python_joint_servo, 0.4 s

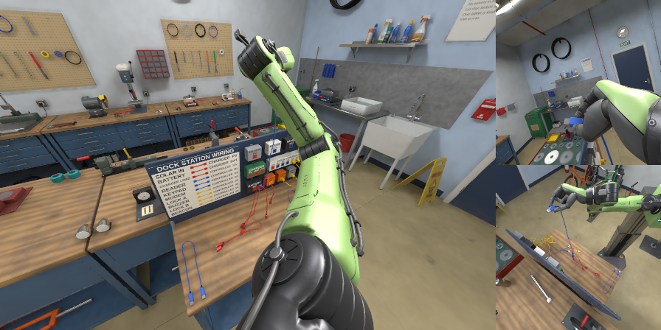R joints 47 83 101 -106 96, 350 -697 749, 50 -72 -48, -62 -68 38, 2, tips 11 35 123, 16 59 124, 7 45 63, -10 43 56. Torso joints 922. Base. Head -60 36. Camera 94 -77 814, 41 -70 -58, -86 -50 0
arm.servo_j([0.829, 1.451, 1.758, -1.856, 1.672])
arm.gripper.move(0.002)
arm.move_thumb(0.011, 0.035, 0.123)
arm.move_index(0.016, 0.059, 0.124)
arm.move_middle(0.007, 0.045, 0.063)
arm.move_ring(-0.010, 0.043, 0.056)
torso.move(0.922)
base.move(0.000, 0.000, 0.000)
head.move(-1.044, 0.620)

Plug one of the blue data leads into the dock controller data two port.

arm.servo_j([0.830, 1.451, 1.759, -1.857, 1.670])
arm.gripper.move(0.000)
arm.move_thumb(0.016, 0.058, 0.114)
arm.move_index(0.020, 0.036, 0.114)
